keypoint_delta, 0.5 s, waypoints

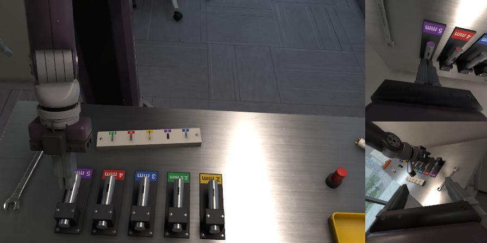R -358 459 453, 74 39 -55, -67 38 -64, 94. L -191 568 276, -1 86 -50, 100 0 -2, 4. Camera 1443, 4 80 60, 100 -5 0

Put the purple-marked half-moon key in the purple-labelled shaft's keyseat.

R500500500 L502504499496499501505499501
